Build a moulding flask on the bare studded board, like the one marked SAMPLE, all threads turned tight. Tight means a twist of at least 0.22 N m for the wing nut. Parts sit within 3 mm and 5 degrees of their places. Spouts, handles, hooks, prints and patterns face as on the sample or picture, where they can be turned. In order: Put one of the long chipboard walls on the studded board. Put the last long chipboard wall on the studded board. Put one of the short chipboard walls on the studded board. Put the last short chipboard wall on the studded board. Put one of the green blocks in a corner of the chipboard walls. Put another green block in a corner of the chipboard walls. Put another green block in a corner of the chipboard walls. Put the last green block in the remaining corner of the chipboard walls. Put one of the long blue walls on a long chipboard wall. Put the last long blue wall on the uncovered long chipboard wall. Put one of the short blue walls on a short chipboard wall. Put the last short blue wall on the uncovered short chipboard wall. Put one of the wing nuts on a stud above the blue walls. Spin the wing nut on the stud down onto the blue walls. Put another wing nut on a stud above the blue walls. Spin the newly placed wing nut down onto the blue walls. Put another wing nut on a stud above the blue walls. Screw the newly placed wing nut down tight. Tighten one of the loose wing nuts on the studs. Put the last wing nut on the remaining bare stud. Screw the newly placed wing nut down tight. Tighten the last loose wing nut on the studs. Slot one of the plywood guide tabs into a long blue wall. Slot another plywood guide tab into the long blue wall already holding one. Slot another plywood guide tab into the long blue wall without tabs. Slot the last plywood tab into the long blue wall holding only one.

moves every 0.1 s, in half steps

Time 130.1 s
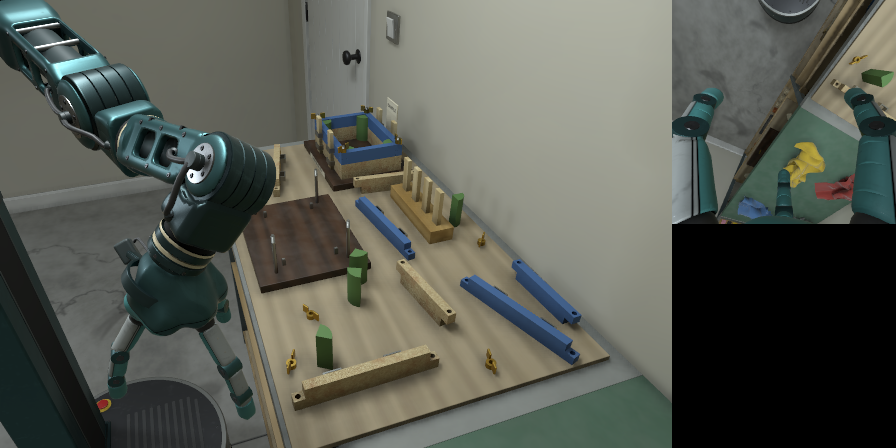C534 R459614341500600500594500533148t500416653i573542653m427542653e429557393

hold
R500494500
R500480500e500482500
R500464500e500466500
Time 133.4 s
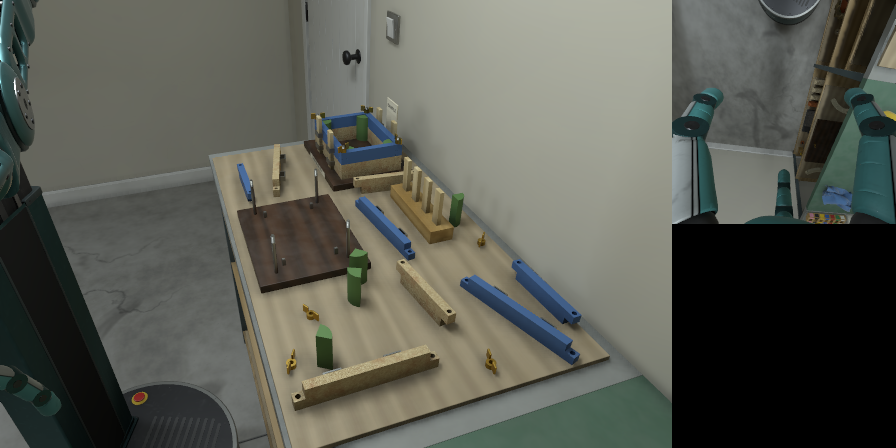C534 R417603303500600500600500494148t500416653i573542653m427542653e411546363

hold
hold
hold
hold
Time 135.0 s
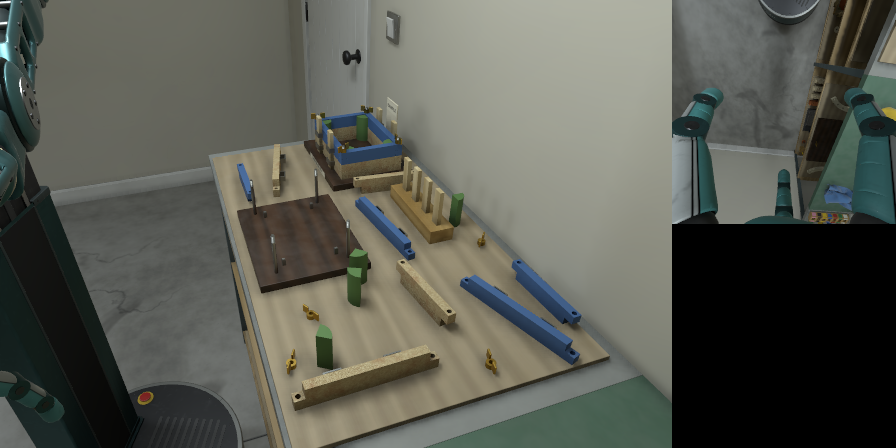C534 R419603301500600500600500492148t500416653i573542653m427542653e414546362

B509500493
B510500492
B510500492
B510500492
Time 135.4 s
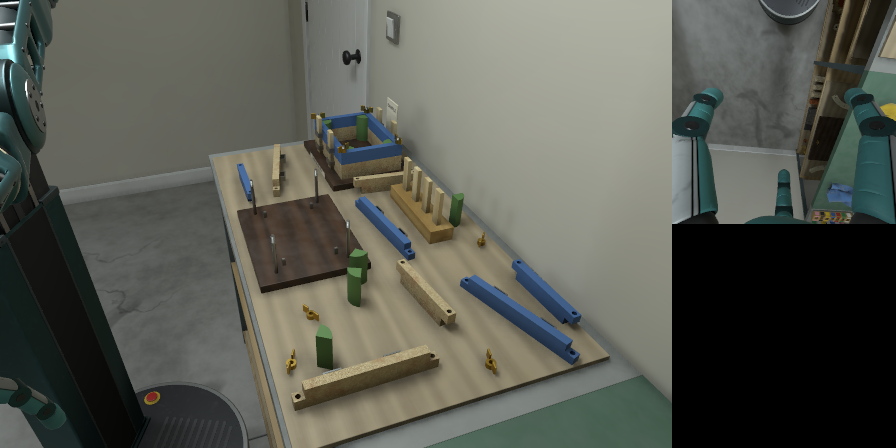C534 R420603300500600500599500490148t500416653i573542653m427542653e416546360

B510500491
B510500491
B511500491
B511500492
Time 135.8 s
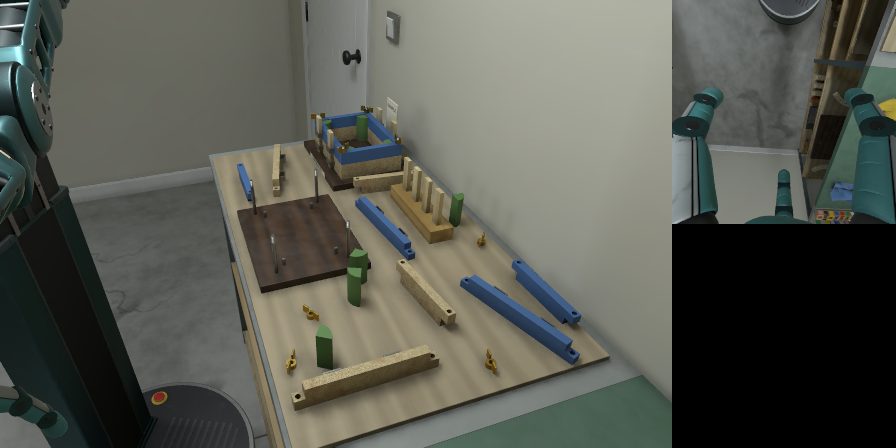C534 R421603298500600500599500487148t500416653i573542653m427542653e418546358

B510500492
B509500492
B509500492
B509500493
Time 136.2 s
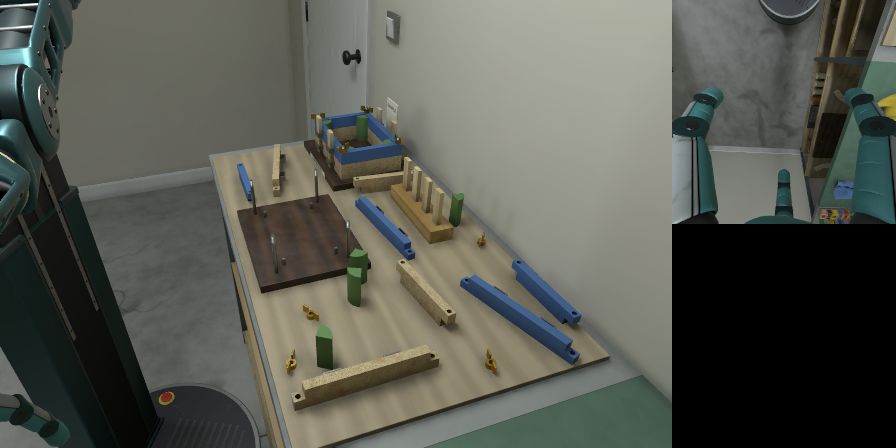C534 R422603296500600500599500485148t500416653i573542653m427542653e421546357

B509500494
B508500494
B507500494
B506500495
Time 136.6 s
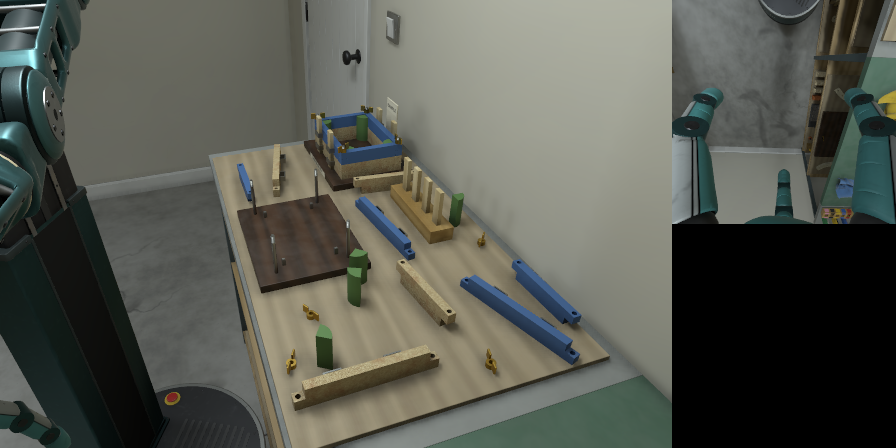C534 R423603295500600500599500483148t500416653i573542653m427542653e422546355

B505500496
B504500497
hold
B502500499
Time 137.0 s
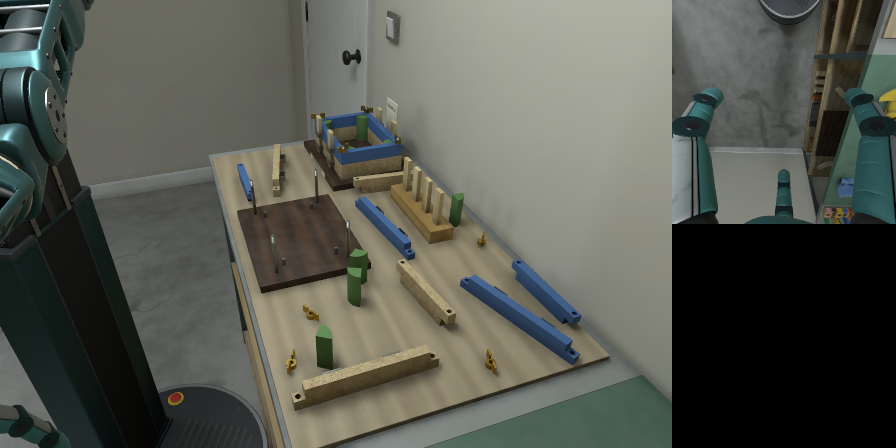C534 R423603294500600500598500482148t500416653i573542653m427542653e423546355

hold
hold
hold
hold
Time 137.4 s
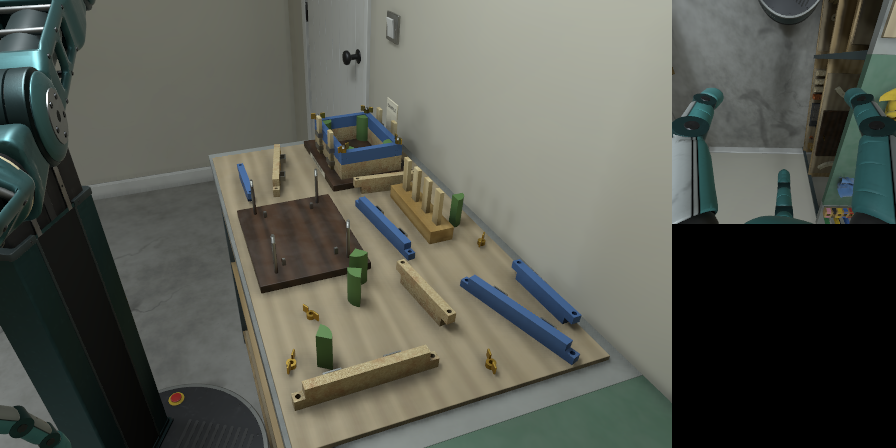C534 R423603294500600500598500482148t500416653i573542653m427542653e424546355

hold
hold
hold
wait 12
B497500500
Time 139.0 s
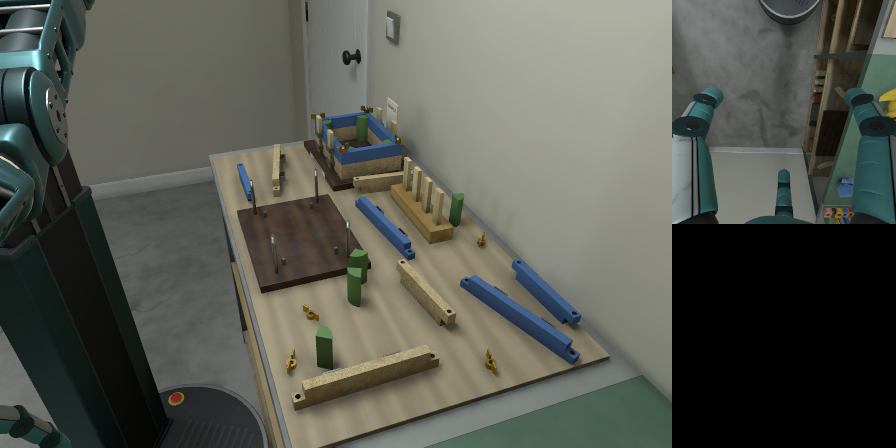C534 R423603294500600500598500482148t500416653i573542653m427542653e424546355

B494500500
B496500501
B499500508
B500500521
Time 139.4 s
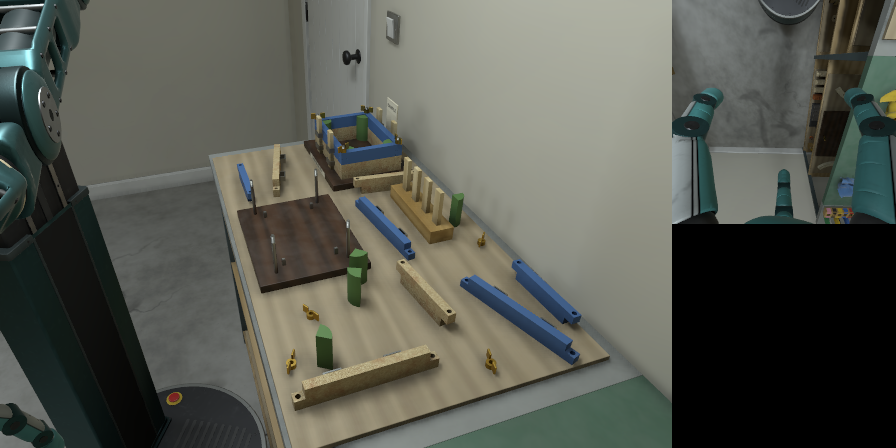C534 R422603294500600500598500482148t500416653i573542653m427542653e423546355

B500500537
R509500502 B500500550
B500500560
B500500566
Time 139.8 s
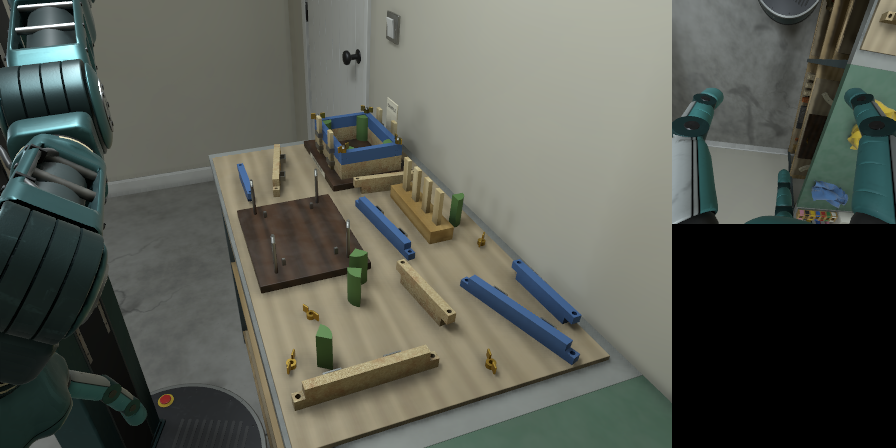C534 R443603302500600500600500497148t500416653i573542653m427542653e434546362

R499498501 B500500570
B500500570
B500500567
B500500561
